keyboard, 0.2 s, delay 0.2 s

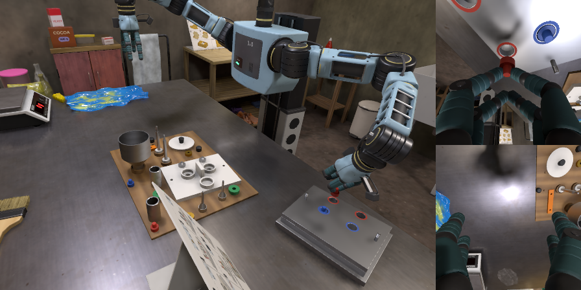R -321 244 1044, 0 100 0, 44 0 -90, 112, tips 19 -66 131, 19 66 131, -19 66 131, -19 -66 131. L 348 473 578, -10 87 47, -97 1 -24, 5, tips 19 9 130, 19 -13 131, -19 -5 130, -19 5 130. Base. Camera 578, 2 53 85, 100 -4 0

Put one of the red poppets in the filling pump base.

L> x5 thumb 0 1 1
